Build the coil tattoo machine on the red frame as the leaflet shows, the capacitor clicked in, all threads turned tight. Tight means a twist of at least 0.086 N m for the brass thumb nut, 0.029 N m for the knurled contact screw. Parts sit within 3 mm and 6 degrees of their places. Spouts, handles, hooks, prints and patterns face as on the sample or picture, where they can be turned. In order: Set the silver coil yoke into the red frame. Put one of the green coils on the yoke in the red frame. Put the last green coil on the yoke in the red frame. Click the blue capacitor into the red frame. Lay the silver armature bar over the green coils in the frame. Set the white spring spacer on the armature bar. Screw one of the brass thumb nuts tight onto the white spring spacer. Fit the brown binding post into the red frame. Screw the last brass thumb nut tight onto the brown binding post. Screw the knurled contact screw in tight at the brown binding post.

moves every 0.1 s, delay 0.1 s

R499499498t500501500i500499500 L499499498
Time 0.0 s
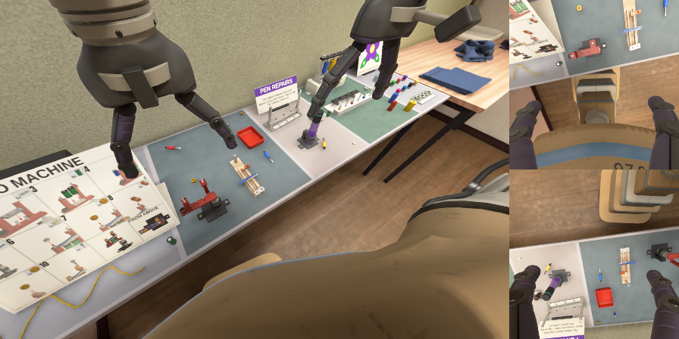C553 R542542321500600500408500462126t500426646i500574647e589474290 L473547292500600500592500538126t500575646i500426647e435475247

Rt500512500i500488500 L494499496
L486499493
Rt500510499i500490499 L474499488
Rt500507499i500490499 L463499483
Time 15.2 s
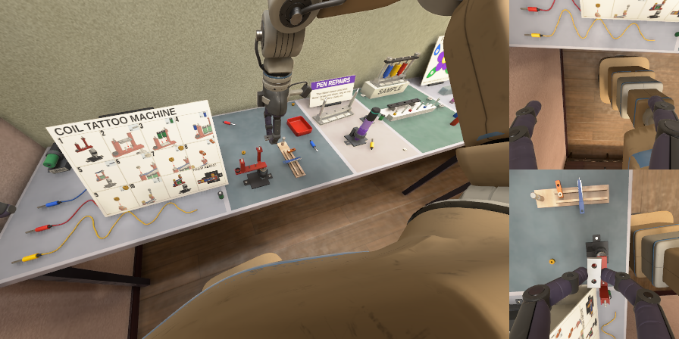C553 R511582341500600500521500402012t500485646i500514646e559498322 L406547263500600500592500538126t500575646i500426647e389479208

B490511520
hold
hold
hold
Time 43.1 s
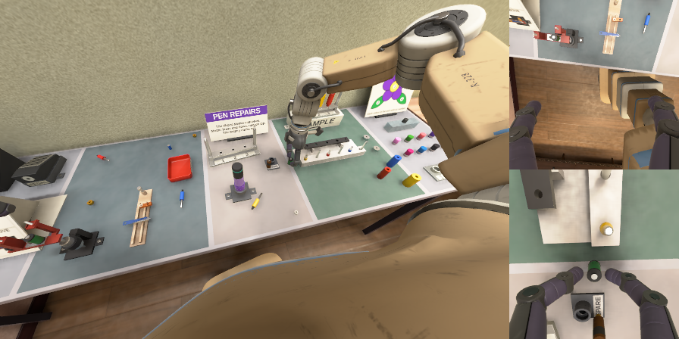C553 R535625356500600500516500401021t500481646i500519647e574526331 L405546263500600500592500538126t500575646i500426647e389479210

Rt500505500i500495500
Rt500505500i500495500
Rt500501500i500498500
Rt500504498i500494497
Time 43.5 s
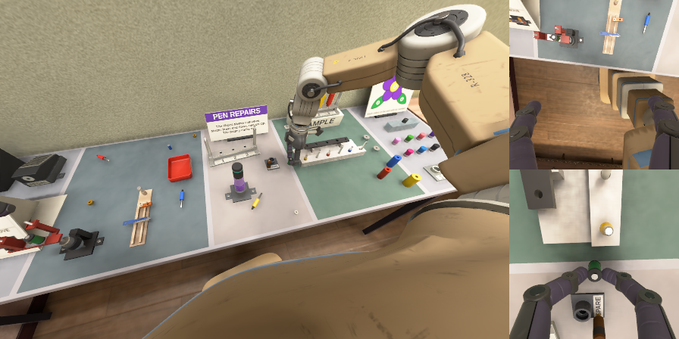C553 R535625356500600500516500401015t500485647i500516647e574526331 L405546263500600500592500538126t500575646i500426647e389479210

Rt500508496i500488495
Rt500511495i500484493
hold
Rt500510496
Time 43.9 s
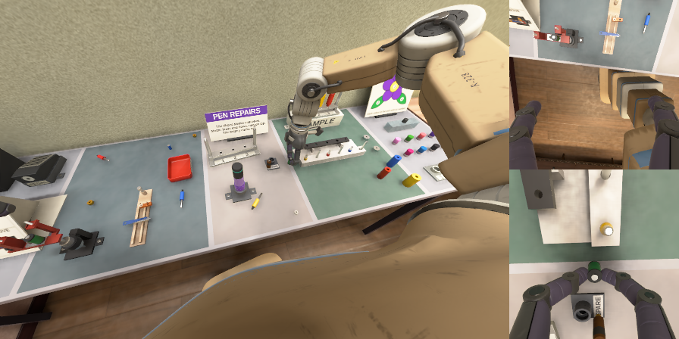C553 R535625356500600500516500401011t500486645i500514646e574526331 L405546263500600500592500538126t500575646i500426647e389479210

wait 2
R500490499
R500479499
R501465499
R500455498
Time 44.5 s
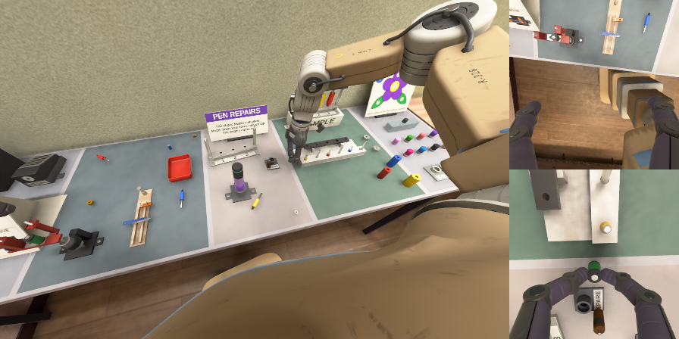C553 R535618356500600500516500401011t500486645i500514646e576522330 L405546263500600500592500538126t500575646i500426647e389479210

R500448498
R498446497500502499500
R491449490500506499500e493468491
R483455482500510500500e488467490
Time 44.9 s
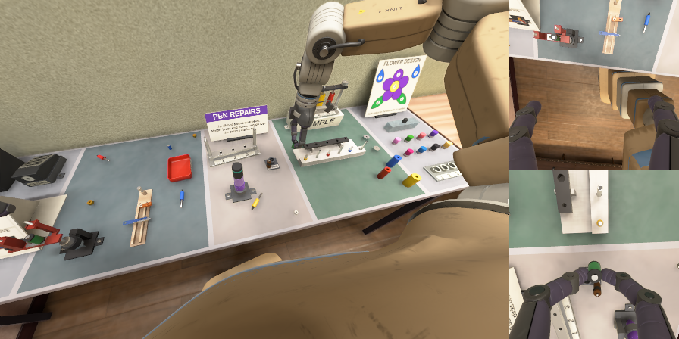C553 R533597354500600501512501401011t500486645i500514646e577510327 L405546263500600500592500538126t500575646i500426647e389479210

R474466472500511500500e484470490
R467476465499510500500e477477492
R464483462499510500500e474484495
R462484461499510500500e471484493
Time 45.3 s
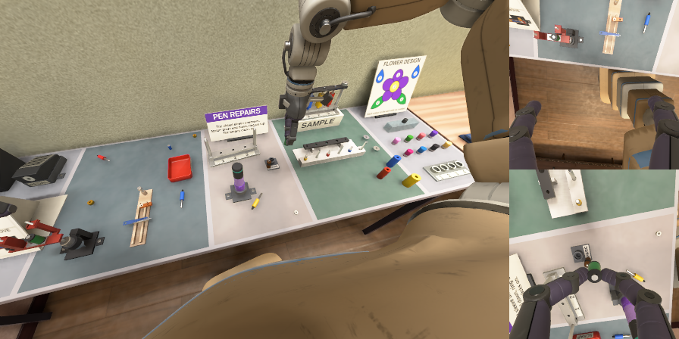C553 R521586342500600501497501400011t500486645i500514646e570500323 L405547263500600500592500538126t500575646i500426647e389479211

R463485462499509500500e470484491
R463484461499510500500e469485490
R463483461500510501500
R464484463500510501500
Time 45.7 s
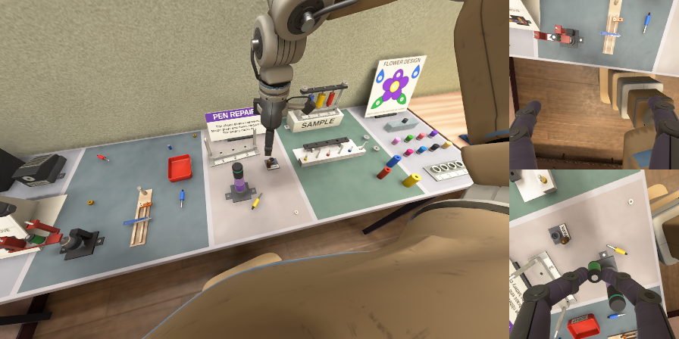C553 R506580326500600501483501401011t500486645i500514646e558494319 L405547263500600500592500538126t500575646i500426647e389479211

R465485464499509500500
R469487468499508500500
R476490474499507501500
R485493483500505501500
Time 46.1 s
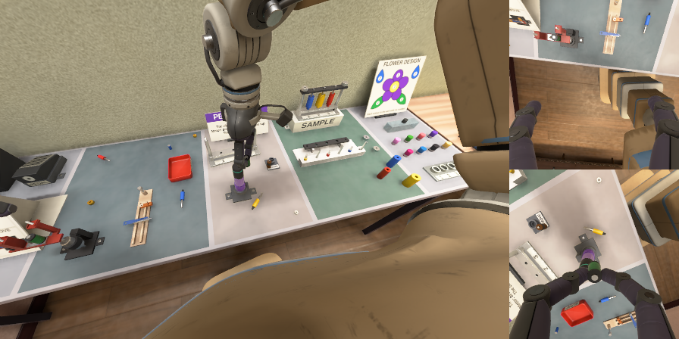C553 R492575313501600501472501404011t500486645i500514646e546491315 L405547263500600500592500538126t500575646i500426647e389479211

R494495491
hold
R501499499
hold
hold
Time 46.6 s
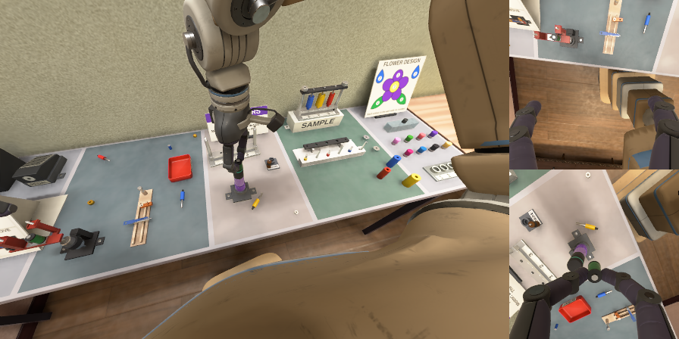C553 R490574311500600500470501405011t500486645i500514646e544491314 L405547263500600500592500538126t500575646i500426647e389479211

hold
R502499500
R503499500
hold
hold
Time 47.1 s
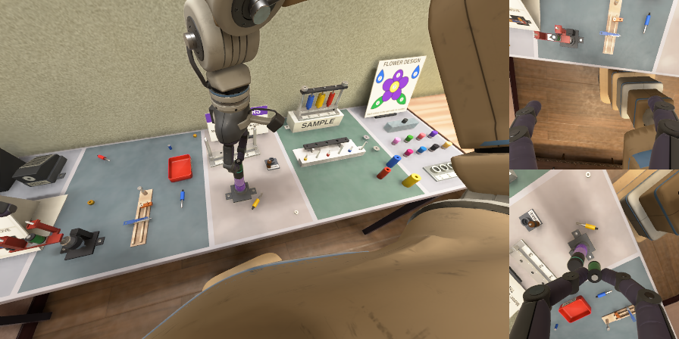C553 R491574311500600500470501405011t500486645i500514646e544491314 L405547263500600500592500538126t500575646i500426647e389479211

hold
B501502502
B504509508
B508519517
B513529527
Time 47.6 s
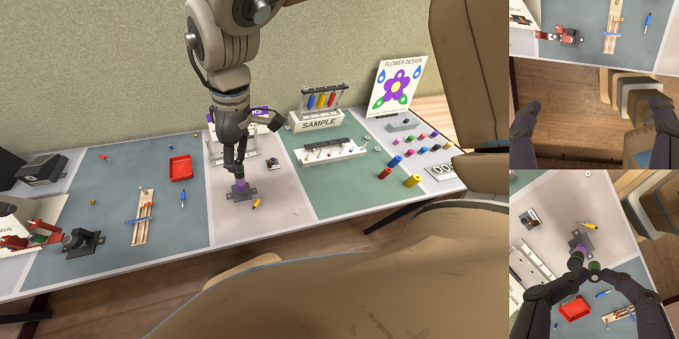C553 R490574311500600500470500405011t500486645i500514646e540491314 L405546263500600500592500538126t500575646i500426647e386479210

B516538535
B519547542
B522554548
B525560555
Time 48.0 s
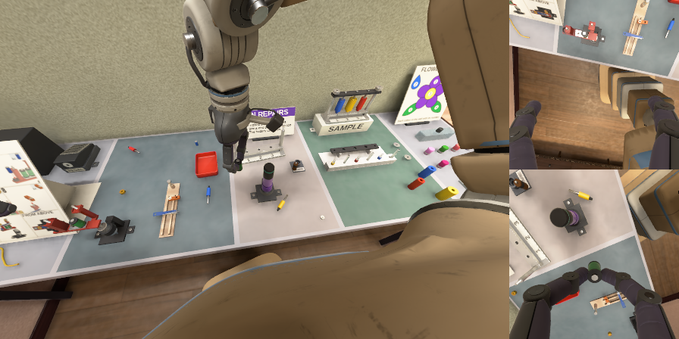C553 R490574311500600500470500405011t500486645i500514646e538491315 L405546263500600500592500538126t500575646i500426647e385479209

B525564558
B526567560
B526567561
R499498498 B526564558
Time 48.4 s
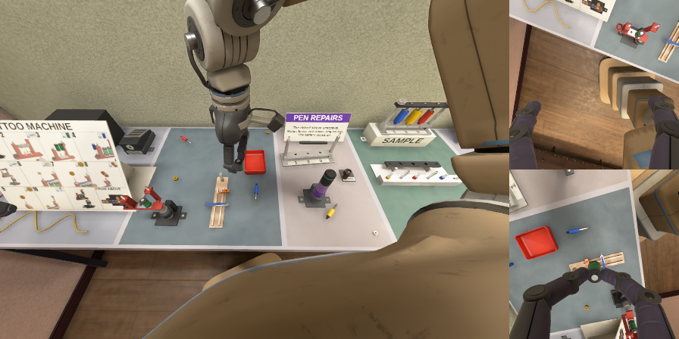C553 R491574311500600500470500405011t500486645i500514646e539491315 L406547263500600500592500538126t500575646i500426647e386479208

B525562556
B522556550
B520550546
B517542538
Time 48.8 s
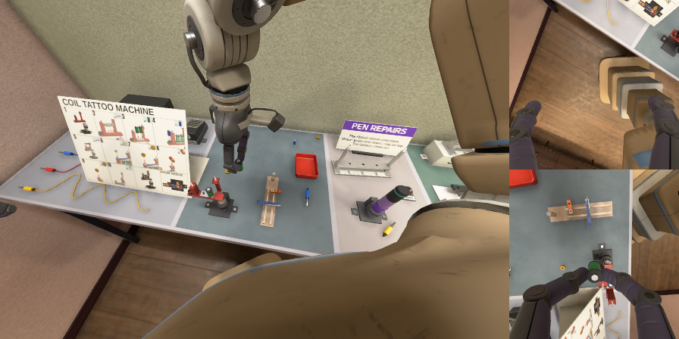C553 R491574311500600500470501405011t500486645i500514646e541491314 L406547263500600500592500538126t500575646i500426647e387479209

B514533530
B510523521
B506513512
hold
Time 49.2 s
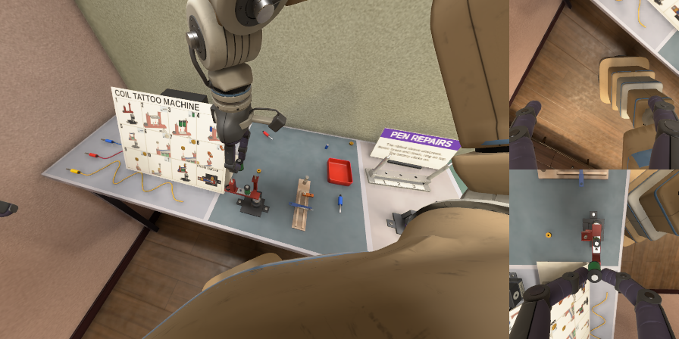C553 R491574311500600501470501405011t500486645i500514646e545491314 L406547263500600500592500538126t500575646i500426647e390478211

hold
hold
hold
hold
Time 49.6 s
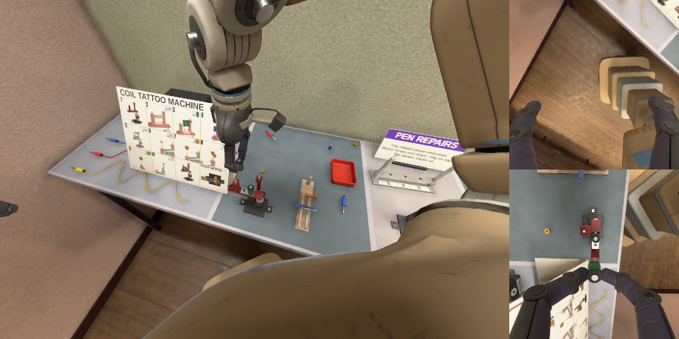C553 R491574311500600500470500405011t500486645i500514646e544491314 L406546263500600500592500538126t500575646i500426647e389479211

hold
hold
hold
R504504498e501500500
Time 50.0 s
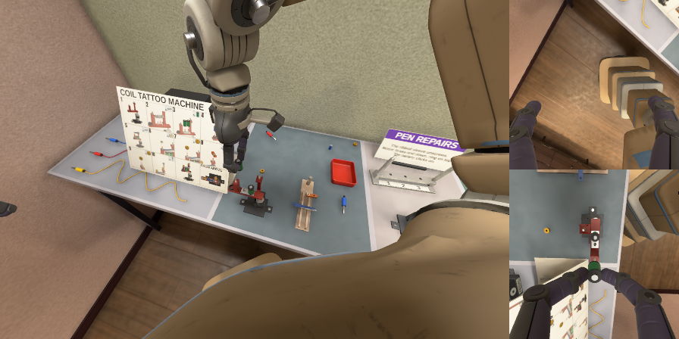C553 R491574311500600500470501405011t500486645i500514646e544491314 L405547263500600500592500538126t500575646i500426647e389479211

R506511497e502503503
R506523497500499500500e500510508
R504532498
R503536499
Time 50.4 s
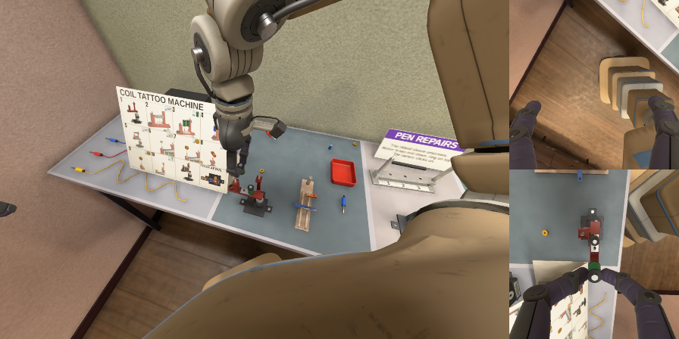C553 R492581311500600500471501404011t500486645i500514646e543495317 L405547263500600500592500538126t500575646i500426647e389479211

R502534499
R501527499500500501500
R501518499
R502509499
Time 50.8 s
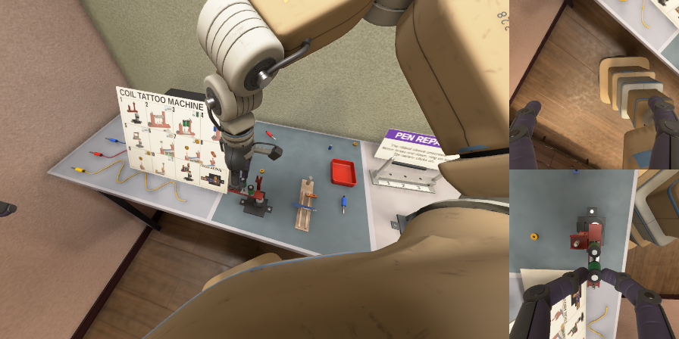C553 R492594310500600500471500404011t500486645i500514646e541502320 L405547263500600500592500538126t500575646i500426647e389479211

hold
R501499500
hold
hold
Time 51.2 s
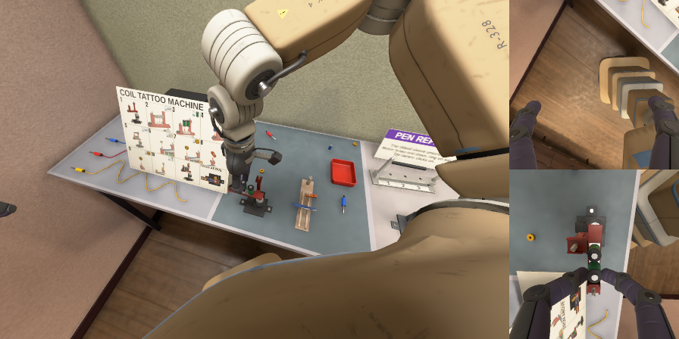C553 R492596310500600500471500404011t500486645i500514646e541503320 L405547263500600500592500538126t500575646i500426647e389479211

R501500499500499500500
R501502500
R502503500
R502503500
R502502499
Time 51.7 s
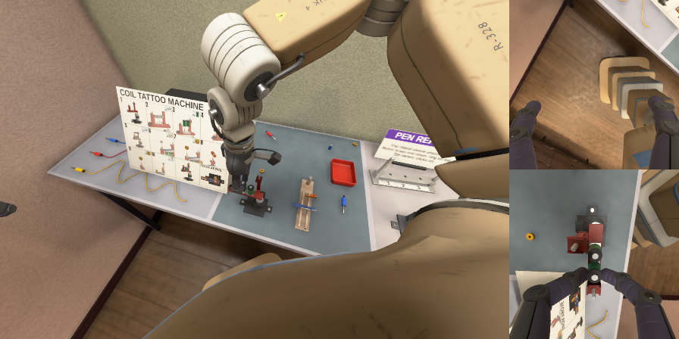C553 R492597311500600500472500404011t500486645i500514646e540504321 L405547263500600500592500538126t500575646i500426647e389479211

R501502499
R501502499
R501502499
R501502500
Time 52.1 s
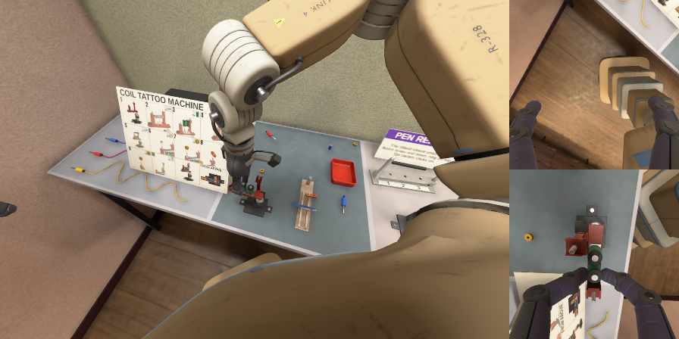C553 R492598311500600500472500404011t500486645i500514646e540504321 L405547263500600500592500538126t500575646i500426647e389479211

R502501500
R502501499
R501501499
R501501499
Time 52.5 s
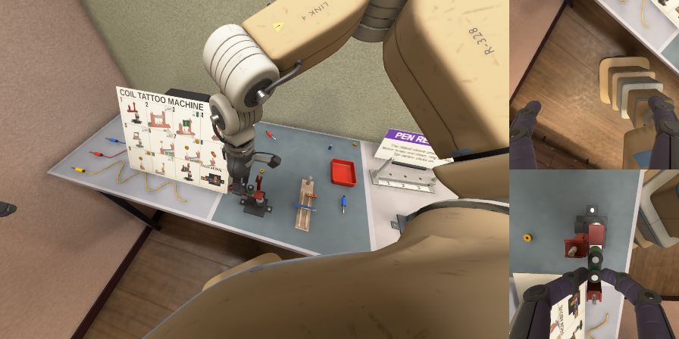C553 R492599311500600500472500404011t500486645i500514646e540505321 L405547263500600500592500538126t500575646i500426647e389479211

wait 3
Rt500505498i500492497
Rt500501500i500499500
Rt500498500i500502500
Rt500496500i500504500
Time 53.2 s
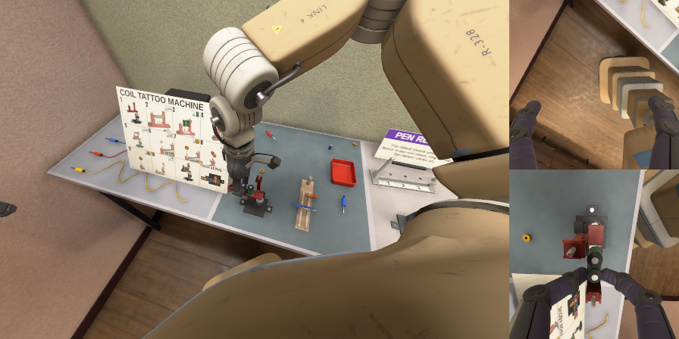C553 R492600311500600500472500404014t500485646i500516646e540505321 L405547263500600500592500538126t500575646i500426647e389479211

Rt500496500i500504500
Rt500497500
Rt500498500
Rt500498500i500501500
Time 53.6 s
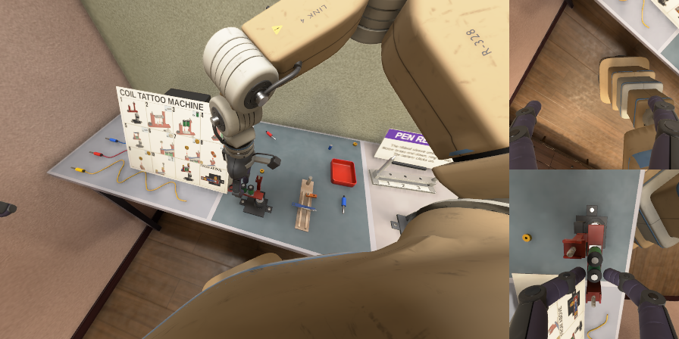C553 R492600311500600500472500404023t500480646i500520646e540505321 L405547263500600500592500538126t500575646i500426647e389479211

hold
Ri500501500
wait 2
R501489499t500502499i500497499
R502478500t500506498i500490497
R502463500t500502500i500496499
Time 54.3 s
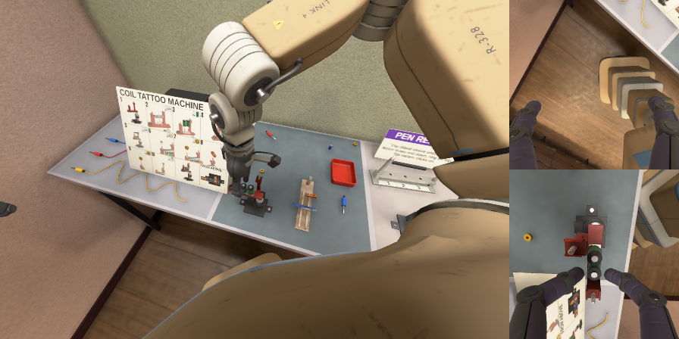C553 R492596311500600500472500404019t500482645i500517645e541503320 L405547263500600500592500538126t500575646i500426647e389479211

R504455501t500506498i500490497e513472488
R515458510500501500500t500498501i500504502
R529468520
R541487528499502500500t500496502
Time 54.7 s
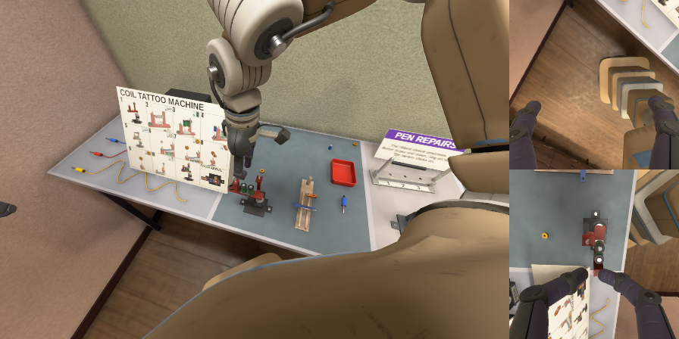C553 R498580315500600500471500404017t500483645i500516646e551493318 L406547263500600500592500538126t500575646i500426647e389479211

R545501532
R547507534500502499500
R547508533e537507504
R547508532e537507502
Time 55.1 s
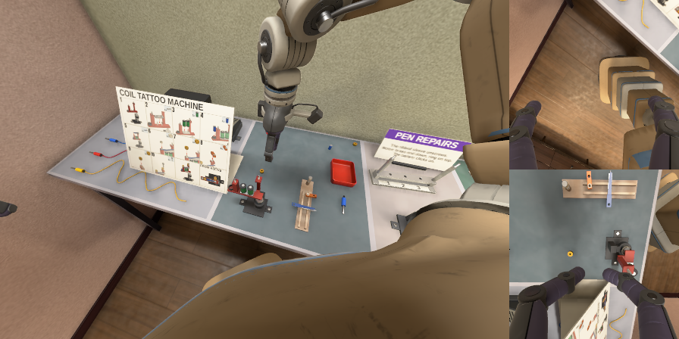C553 R516582328500600499468499405021t500481646i500518647e568496321 L405546263500600500592500538126t500575646i500426647e389479211

R547507533500501500500e536509501
R546507533501502500500e532510500
R546508533501502499500e528510499
R547508533501502499500e524511499
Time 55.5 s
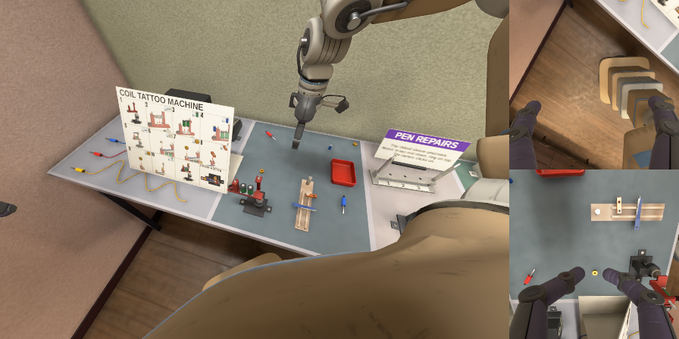C553 R535586342499600499467499406021t500481646i500518647e582500321 L405547263500600500592500538126t500575646i500426647e389479211

R546507533e521510498
R547507534501501500500
R545507533501502500500
R546507533
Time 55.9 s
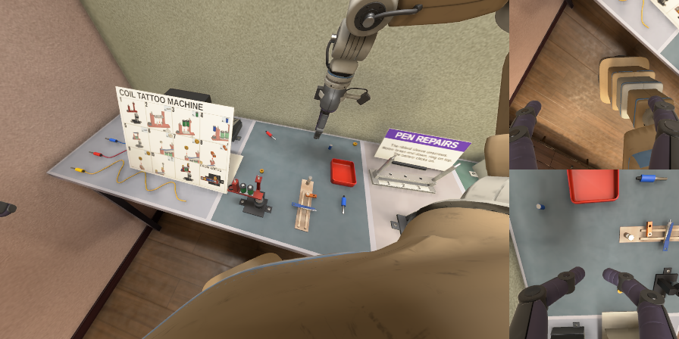C553 R554589357499600499464499407021t500481646i500518647e591504320 L405546263500600500592500538126t500575646i500426647e389479211

R545507533501501499500
R545507534501501499500
R543510532501502499500
R535521527e494524512
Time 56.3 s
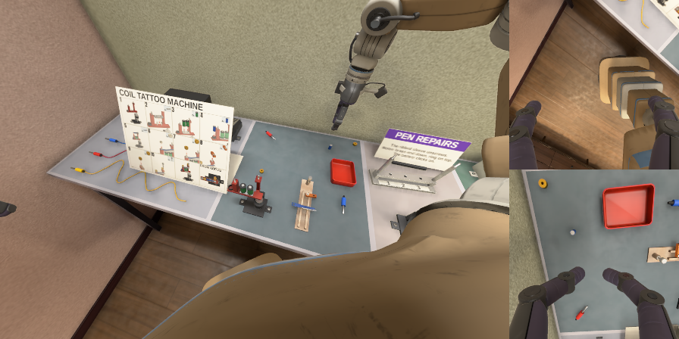C553 R572593370499600499463499407021t500481646i500518647e592509321 L405546263500600500592500538126t500575646i500426647e388479211

R527535520501501499500e494532514
R514543510501501499500e498534511
R504544503e499530508
R499535499e500524505
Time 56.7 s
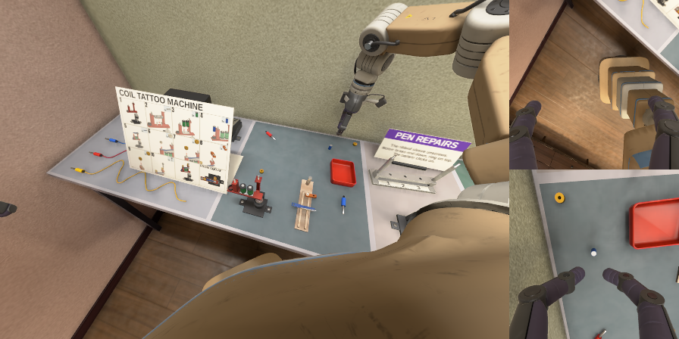C553 R580610376500600499461499408021t500481646i500518647e591522326 L405547263500600500592500538126t500575646i500426647e388479210

R498524498e500520503
R499512498
R499503499
hold
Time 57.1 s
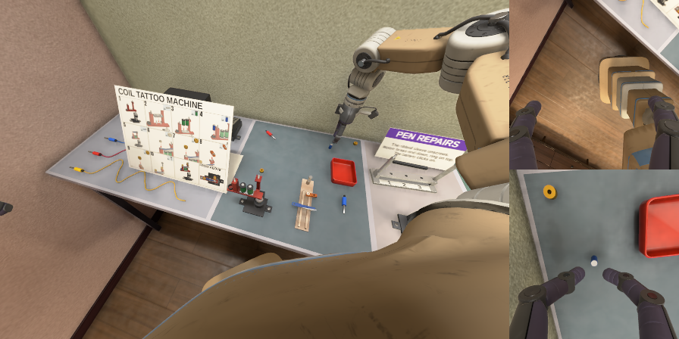C553 R580616376500600500461500408021t500481646i500518647e592526326 L405545263500600500592500538126t500575646i500426647e389478210

hold
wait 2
R498498498
R497498498
hold
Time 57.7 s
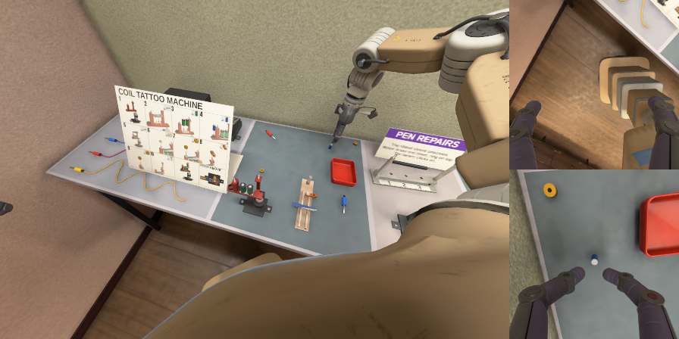C553 R579616376500600500461500408021t500481646i500518647e591526326 L405545263500600500592500538126t500575646i500426647e389478210

R499498498
hold
hold
R501503498
R501509497
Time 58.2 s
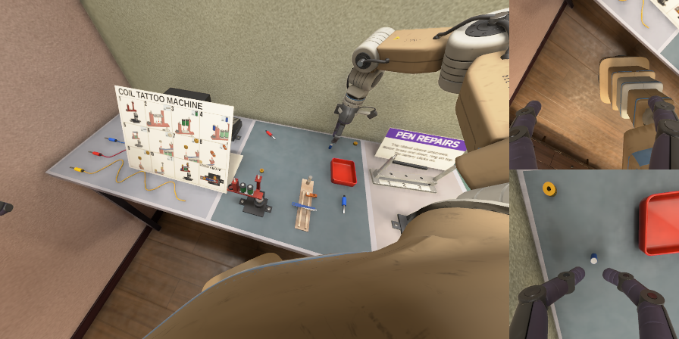C553 R579616376500600500461500408021t500481646i500518647e591526326 L405545263500600500592500538126t500575646i500426647e389478210

R501516498
R501519498500501500500
R500517498e496516503
R500511498
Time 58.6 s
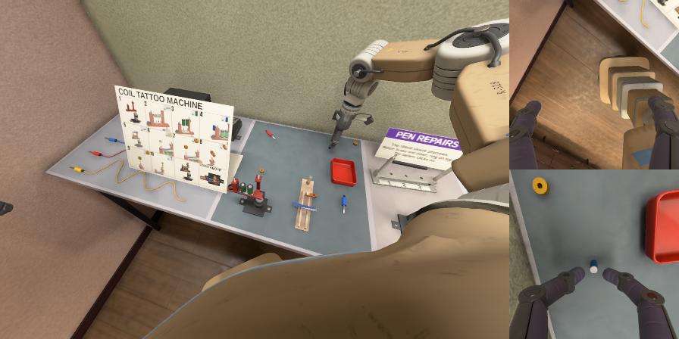C553 R580624375500600499461499408021t500481646i500518647e591531327 L405546263500600500592500538126t500575646i500426647e389478210

R500505498
hold
hold
R500498499
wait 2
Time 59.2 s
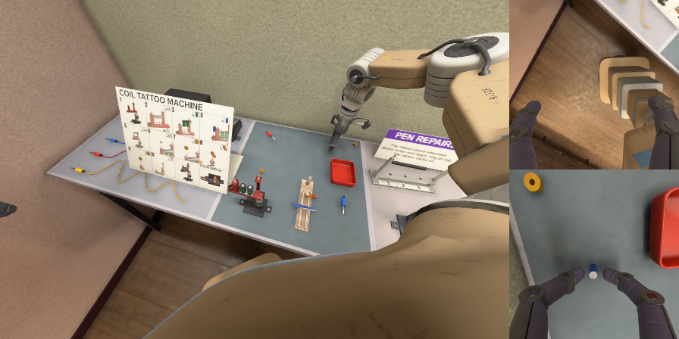C553 R580626375500600500460500408021t500481646i500518647e591533327 L405546263500600500592500538126t500575646i500426647e388479210

Rt500505500i500495500
hold
Rt500505500i500495500
Rt500505500i500495500
Rt500505500i500495500
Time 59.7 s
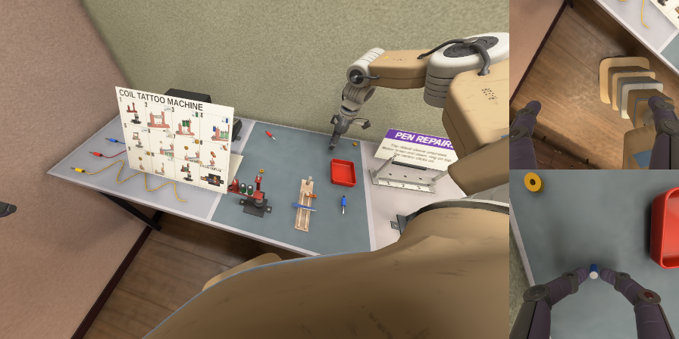C553 R580626375500600500461500408011t500486646i500513647e591533327 L405546263500600500592500538126t500575646i500426647e388479210

Rt500501499i500498499
Rt500511494i500482491
Rt500523487i500467480
Rt500530482i500459471
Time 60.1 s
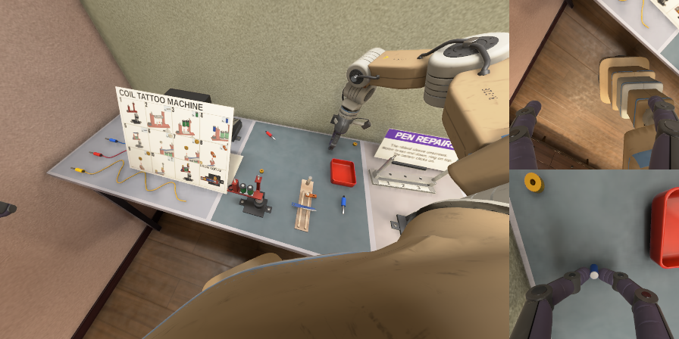C553 R580626375500600500460500408006t500489645i500511646e591533327 L405546263500600500592500538126t500575646i500426647e388479210

hold
Rt500528483
hold
hold
R500489498
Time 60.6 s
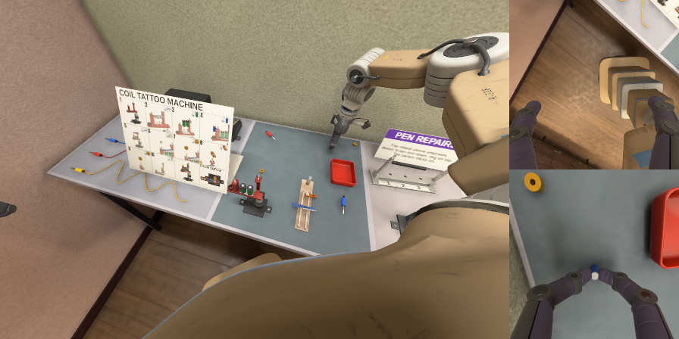C553 R580626375500600500460500408004t500490645i500511646e591533327 L405546263500600500592500538126t500575646i500426647e388479210

R500477498
R499463499
R499452498
R498444498500499500500
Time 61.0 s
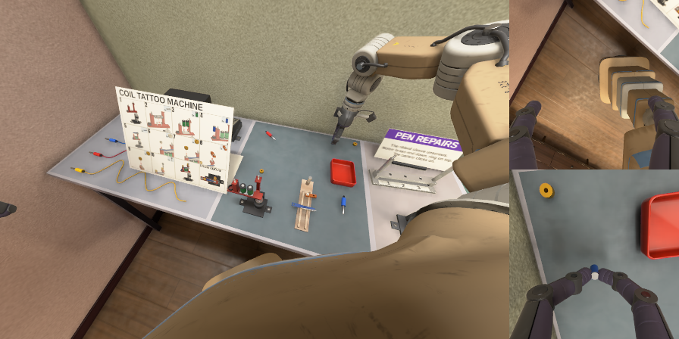C553 R580613376500600500460500408004t500490645i500511646e593526326 L405546263500600500592500538126t500575646i500426647e388479210

R495443496500498500500e495469496
R484450490500496500500e493466495
R471459483500495499500e492467494
R460472476499495499500e491474495
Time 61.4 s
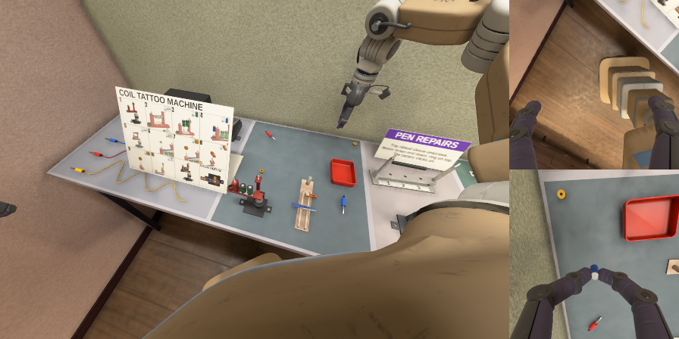C553 R574593373500600501465501406004t500490645i500511646e592513323 L405546263500600500592500538126t500575646i500426647e388479211

R453483472499495500500e489482498
R450489472499495500500e486485499
R449491472499495501500e482486501
R448491471499495501500e479487502
